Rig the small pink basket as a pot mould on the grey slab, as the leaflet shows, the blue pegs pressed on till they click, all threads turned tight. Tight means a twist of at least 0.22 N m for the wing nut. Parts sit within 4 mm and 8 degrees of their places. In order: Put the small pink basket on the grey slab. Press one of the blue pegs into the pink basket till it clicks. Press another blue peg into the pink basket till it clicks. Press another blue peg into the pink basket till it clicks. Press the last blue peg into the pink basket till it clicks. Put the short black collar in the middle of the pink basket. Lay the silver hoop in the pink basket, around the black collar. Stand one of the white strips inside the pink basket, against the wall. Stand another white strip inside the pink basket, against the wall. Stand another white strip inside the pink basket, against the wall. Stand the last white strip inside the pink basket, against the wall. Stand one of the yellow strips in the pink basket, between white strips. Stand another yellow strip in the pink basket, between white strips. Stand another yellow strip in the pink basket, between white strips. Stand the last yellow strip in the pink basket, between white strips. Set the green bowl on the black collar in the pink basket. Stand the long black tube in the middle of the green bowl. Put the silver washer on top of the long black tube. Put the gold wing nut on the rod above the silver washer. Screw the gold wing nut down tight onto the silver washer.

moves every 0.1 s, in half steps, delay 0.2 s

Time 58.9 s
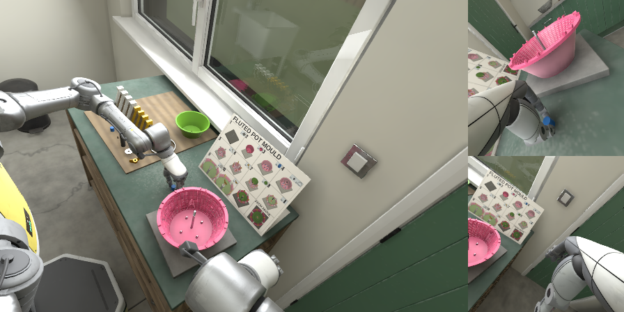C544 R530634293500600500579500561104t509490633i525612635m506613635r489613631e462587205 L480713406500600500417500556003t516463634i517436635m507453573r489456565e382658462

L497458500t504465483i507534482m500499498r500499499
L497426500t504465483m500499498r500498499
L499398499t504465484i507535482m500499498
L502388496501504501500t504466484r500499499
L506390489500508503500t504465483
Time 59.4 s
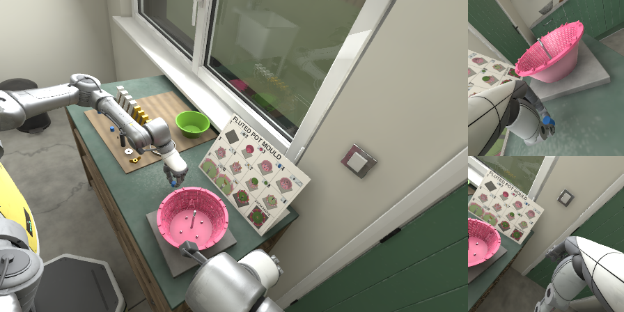C544 R530634293500600500579500561104t509490633i525612635m506613635r489613631e462587205 L480704406501600500417501556002t517462634i517436635m507452570r489454561e382653464

L526416467500510503500t504465483m500500499
L545448443501510504500t504465483e576462472
L560472424503510503500t504465483e597474455
L570480414503510503500t504465483
L570486411501510501500t504466483
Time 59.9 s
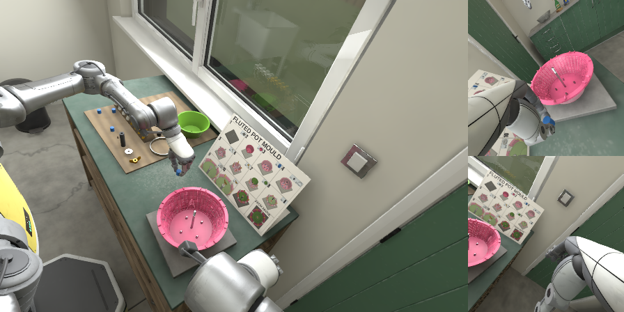C544 R530634293500600500579500561104t509490633i525612635m506613635r489613631e462587205 L485680399499600501421498561002t517462634i517436635m507452568r489453560e393637462

L570486411501510501500t504466483
L566490416501510499500t504466483i507535481
L560500424501510499500t504466484
L544534445503510500500t504466484
L526568467503508500500t504466484
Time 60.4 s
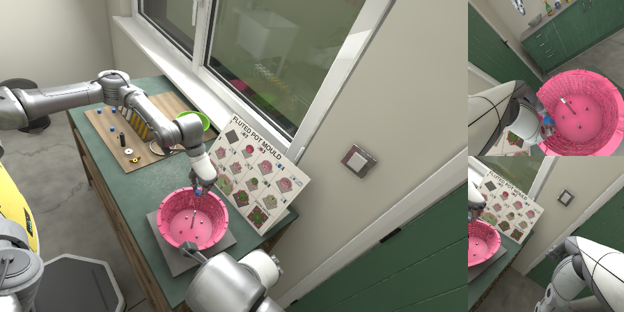C544 R530634293500600500579500561104t509490633i525612635m506613635r489613631e462587205 L505677376496600503427495568002t517462633i517436635m507452568r489453560e419634444

L509582486t504466484
L499578499500502497500t504466484e500544492
L496566501t504466484
L496550501t504466484
L497532500t504466484
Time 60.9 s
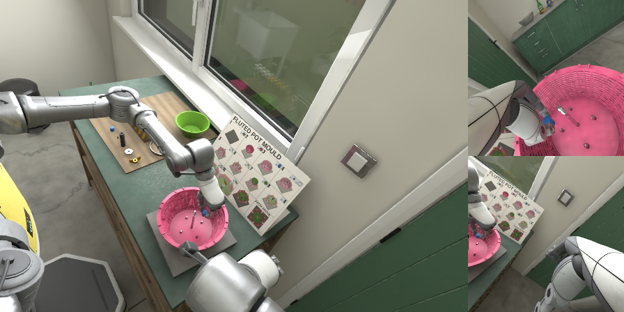C544 R530634293500600500579500561104t509490633i525612635m506613635r489613631e462587205 L512693367495600505432493573002t517462633i517436635m507452568r489453560e427642434

L499518501t504466484
L496508501t504466484
L496502501499500499500t504466484
Lt504466484
Lt504466484
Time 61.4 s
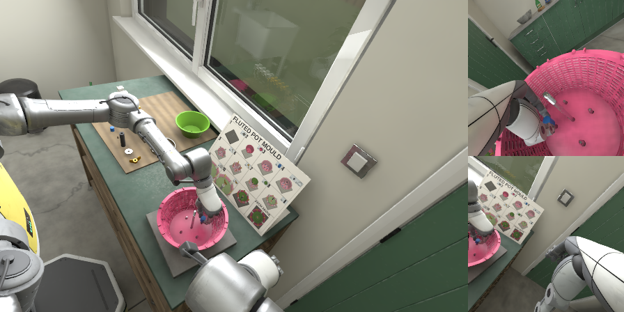C544 R530634293500600500579500561104t509490633i525612635m506613635r489613631e462587205 L512701367495600505432493573002t517462633i517436635m507452568r489453560e426647434

L497498500499500499500t504466484
L494502503495500491500t504466484
L494508505489500486500t504466484
L494512505490500490500t504466484
L496516501496500496500t504466484
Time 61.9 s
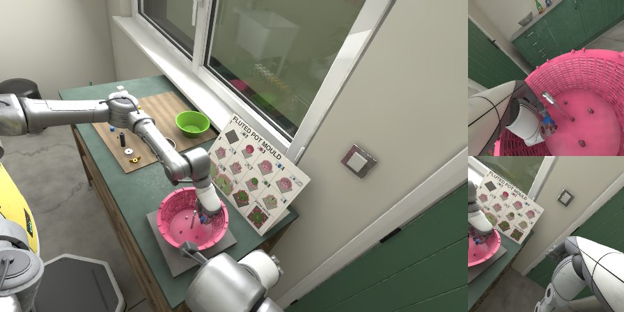C544 R530634293500600500579500561104t509490633i525612635m506613635r489613631e462587205 L512702367498600503432497573002t517462633i517436635m507452568r489453560e425649435

L497518500t504466484
L497518500t504466484
L496518501t504466484
L496518501t504466484
L496518501t504466484
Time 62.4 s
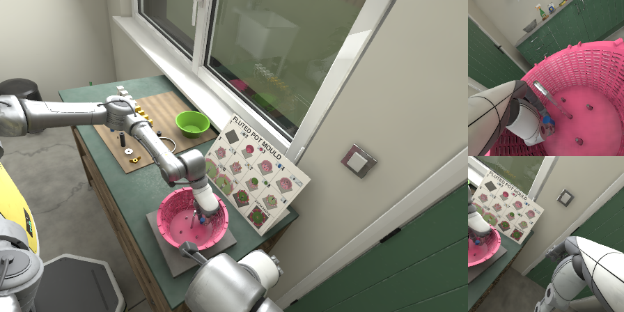C544 R530634293500600500579500561104t509490633i525612635m506613635r489613631e462587205 L512706367504600498432504573002t517462633i517436635m507452568r489453560e422654437

L496514501t504466484
L497504500t504466484
L496498501t504466484
L496498501t504466484
Lt504466484
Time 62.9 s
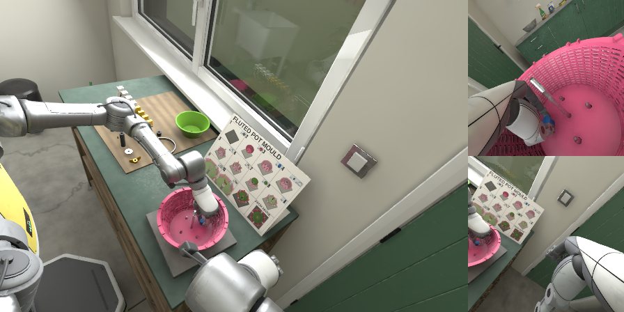C544 R530634293500600500579500561104t509490633i525612635m506613635r489613631e462587205 L512707367503600498432504573002t517462634i517436635m507452568r489453560e422655437

Lt504466484
Lt504466484
Lt503474489i505528487
Lt500491497i501510497
Lt500501500i500499500
hold
Lt500501500
Li500500499
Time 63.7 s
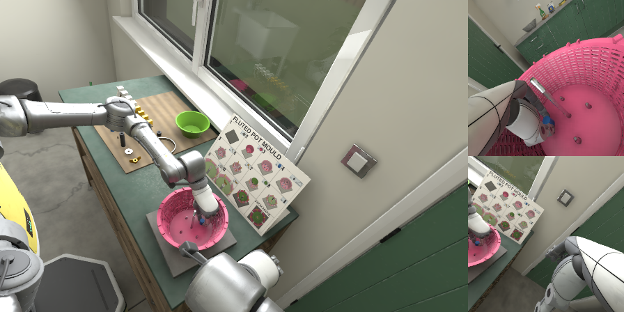C544 R530634293500600500579500561104t509490633i525612635m506613635r489613631e462587205 L512707367503600498432503573004t516463634i517435636m507452568r489453560e421654437

Lt500503500i500498500
Lt499507500i500495500m500501503r500501503
Lt499508500i500495500m500501505r500501506
Lt499507501i499497500m500503506r500501506
L497494500t499505501i499500500m500501508r500501506
L497478500m500500504r500502505
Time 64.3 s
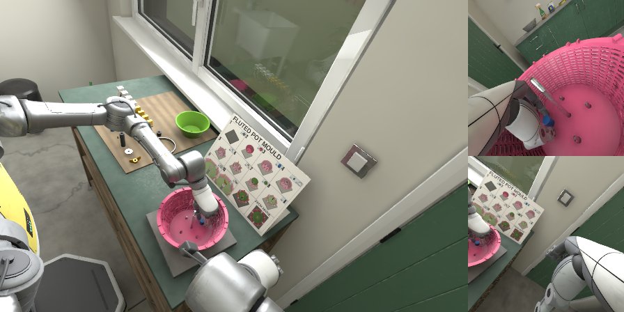C544 R530634293500600500579500561104t509490633i525612635m506613635r489613631e462587205 L512707368503600499432503573012t515469633i517429635m507453570r489454563e421654437

L497454500t500499500m500500503
L497418500t500497500m499500502r500501502
L496390501e510432510
L488384508500496500500m500499502e505424514
L477394519500494500500
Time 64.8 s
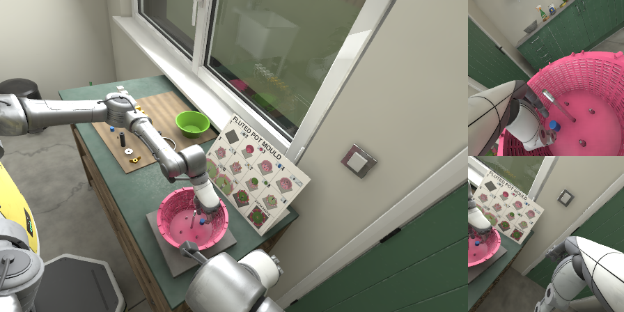C544 R530634293500600500579500561104t509490633i525612635m506613635r489613631e462587205 L512697368503600499432503573014t515472634i516428635m507454577r489456571e422649438

L456434538500492503500m500499502
L437474559500492503500
L420500576499492501500
L411510584500492500500
L408514587501492501500
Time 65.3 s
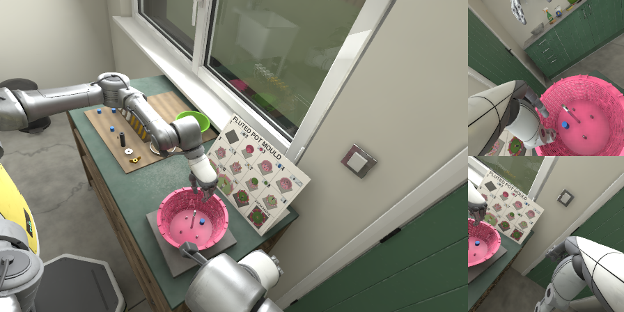C544 R530634293500600500579500561104t509490633i525612635m506613635r489613631e462587205 L503676376503600499428503569013t515470634i516428635m507453580r489457571e415636448

L407514585500492503500
L406514586498492504500
L407516588500492503500e388488542
L408514587500492503500e384484535
L406514586500492503500
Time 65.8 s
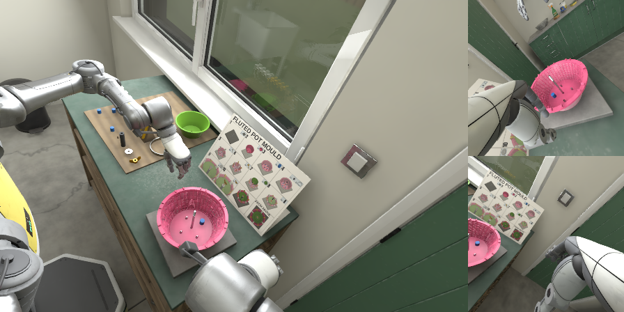C544 R530634293500600500579500561104t509490633i525612635m506613635r489613631e462587205 L479679399503600499422503563013t515470634i516428635m507453580r489457571e386638465

L406514586500492503500
L407516588501492504500
L407514588500492503500
L407514588500492503500t500501500i500499500
L407514588500492503500
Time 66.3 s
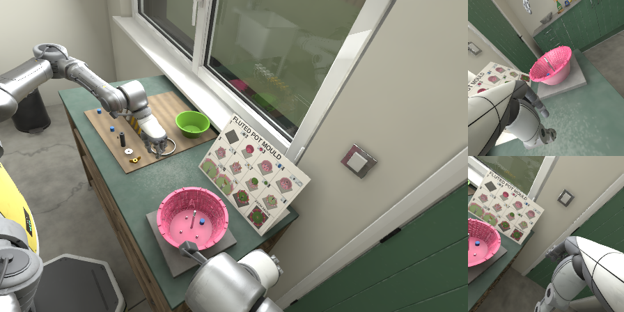C544 R530634293500600500579500561104t509490633i525612635m506613635r489613631e462587205 L454682422503600500417502556013t515470634i516428635m507453580r489457571e352633471

L408514587500492503500
L408514587500492503500
L408512587500492503500
L408512587500492503500
L408512587501492501500
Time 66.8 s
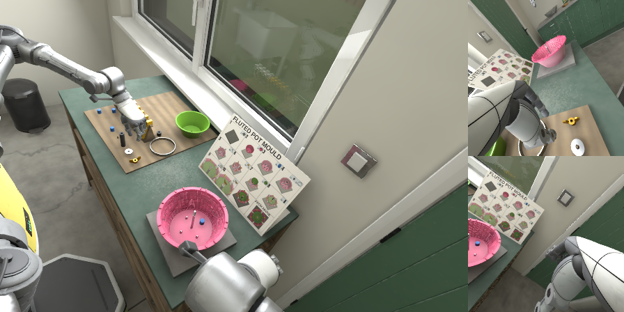C544 R530634293500600500579500561104t509490633i525612635m506613635r489613631e462587205 L430686446502600500413502550015t515471634i516427636m507453580r489457571e322623467

L410514585501492501500
L411514584500492503500
L420522576500492503500
L433534560500492503500
L461546534
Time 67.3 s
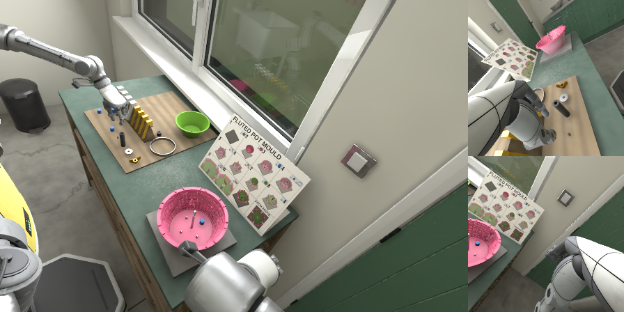C544 R530634293500600500579500561104t509490633i525612635m506613635r489613631e462587205 L405689470501600500410501543015t515471634i516427636m507453580r489457571e305611457

L487550510e508516509
L500538500
L500520497
L497508497
hold
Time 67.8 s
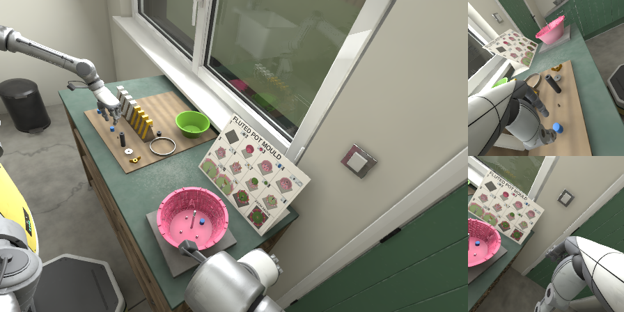C544 R530634293500600500579500561104t509490633i525612635m506613635r489613631e462587205 L396701478500600499408501540015t515471634i516427636m507453580r489457571e304612457

hold
hold
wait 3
L500500497
hold
hold
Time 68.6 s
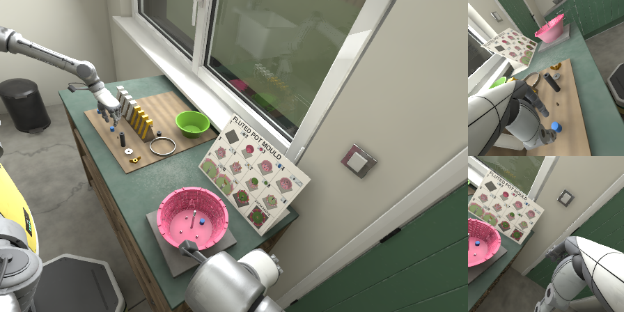C544 R530634293500600500579500561104t509490633i525612635m506613635r489613631e462587205 L396702478500600500408500540015t515471634i516427636m507453580r489457571e304613457

L499498499
hold
L499504499
L500516497501498499500
L500528497i500501500
L499532499
L497528500t500499500
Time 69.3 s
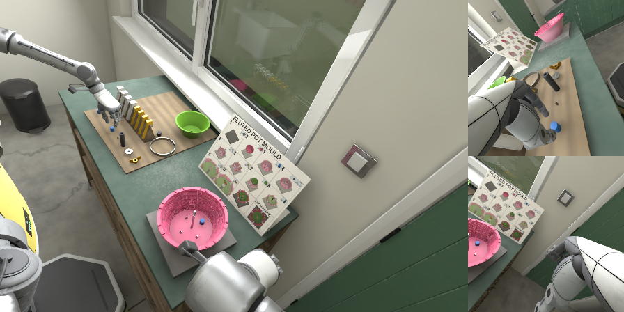C544 R530634293500600500579500561104t509490633i525612635m506613635r489613631e462587205 L396704478500600500408500540015t515471634i516427636m507453580r489457571e304614457

L499518499
L500508497
L499502499
hold
Lt501498500i500502500
